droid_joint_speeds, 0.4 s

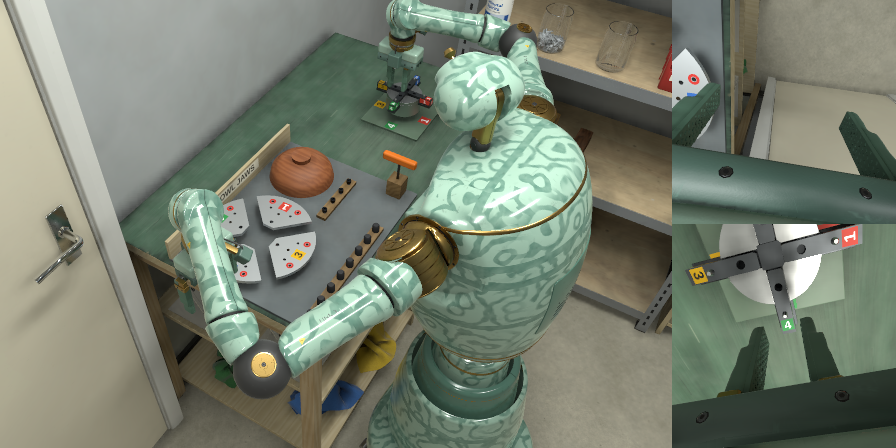R joints 103 66 -83 97 133 -122 -23, 507 -395 145, 0 0 -100, -100 -9 0, 31. L joints 64 75 -32 113 150 -149 94, 422 420 169, -1 0 -100, -1 100 0, 110. Torso joints 247. Base. Camera -203 908 1178, 38 -56 -74, -81 -59 2

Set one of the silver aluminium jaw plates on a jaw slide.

[0.01, -0.01, 0.00, 0.01, 0.01, -0.01, 0.02, 0.72, -0.03, 0.00, 0.03, -0.01, -0.02, 0.01, -0.03, 0.00, 0.000, 0.001, 0.008, 0.024]
